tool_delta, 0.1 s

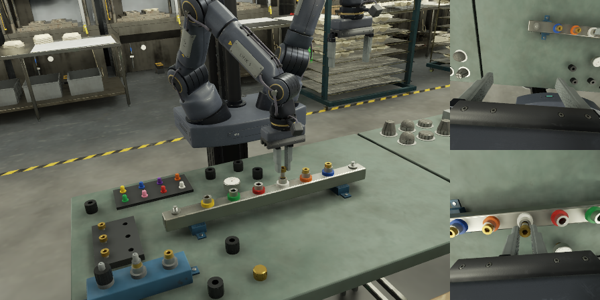R 129 492 949, -1 100 0, -94 0 -34, 19. L 352 251 1142, 0 100 0, -94 0 -35, 110. Base. Camera 1437, -3 41 91, 100 7 0

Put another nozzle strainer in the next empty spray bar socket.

R500501513500501500492 L500500500500500500500 B500500500
